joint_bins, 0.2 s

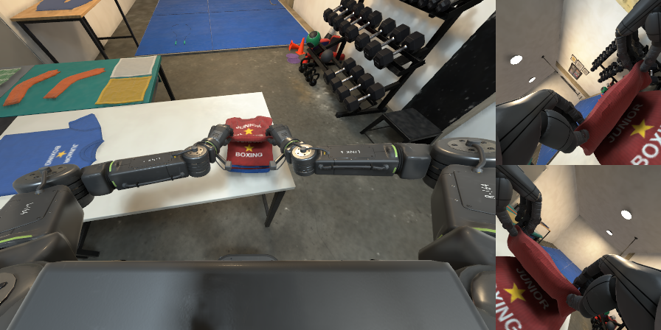R joints 75 46 -107 117 -16 -53 101, 551 -82 156, 54 20 -82, 77 29 58, 3, tips 15 33 103, 18 49 106, 3 48 105, -10 43 102, -24 45 92. L joints 57 45 -86 116 -13 -53 85, 550 68 156, 55 -19 -82, -77 27 -58, 4, tips 13 -33 103, 17 -50 105, 3 -49 104, -11 -45 102, -24 -47 92. Torso joints 764. Base. Head 0 57. Camera 125 0 621, 55 0 -84, 0 -100 0

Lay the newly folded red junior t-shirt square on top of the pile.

121 129 128 130 116 124 132 0 128 128 128 128 128 128 128 128 128 128 128 128 128 128 128 121 129 128 130 117 127 132 1 128 128 128 128 128 128 128 128 128 128 128 128 128 128 128 128 128 128 128 128 128
